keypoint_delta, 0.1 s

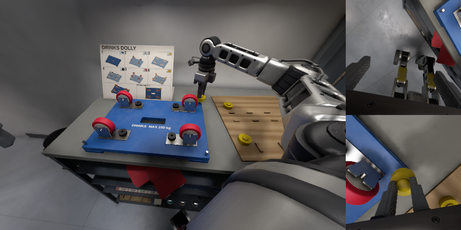R 141 307 498, 0 100 0, 58 0 81, 22. L -326 155 80, 0 100 0, 83 0 56, 110. Base. Head -34 42. Camera 1261, 0 67 74, 100 0 0

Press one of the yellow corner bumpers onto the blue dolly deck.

R500505500512499518486499482 L500500500 B500500500
